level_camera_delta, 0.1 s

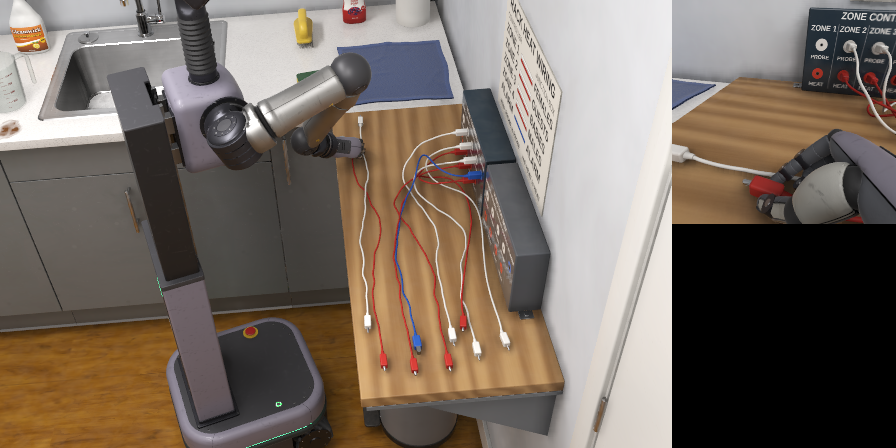R -21 1316 1722, 11 70 70, 99 0 -16, 4, tips 13 27 105, 13 51 106, 5 37 62, -8 34 55. Base. Camera 1328, -4 68 73, 100 5 0

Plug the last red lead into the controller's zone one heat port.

R500501500500500500496t500510496i502489495m500500498r500500498 B500500500
